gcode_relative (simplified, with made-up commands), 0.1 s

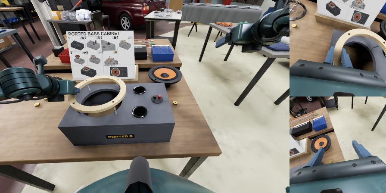R 552 -345 378, 82 -12 -56, -15 -99 -1, 90. L 499 281 220, 71 0 -70, 1 -100 1, 23. Base. Head -2 43. Camera 113 -3 533, 74 -3 -68, -4 -100 0

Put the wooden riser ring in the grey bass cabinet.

T2 G91 G1 X-0.7 Y-0.2 Z-1.7 A0.0 B0.0 C0.0 S9.9
